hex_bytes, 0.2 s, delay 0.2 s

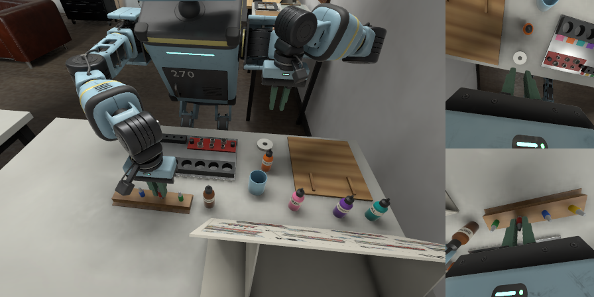R -161 492 321, 1 100 0, -100 1 10, 12. L 166 352 530, 0 100 0, -99 0 10, 18. Base. Camera 543, 1 71 70, 100 -2 0

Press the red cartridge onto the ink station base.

63B7ED7687FE8057E7FF0800800800800800800D59800800800
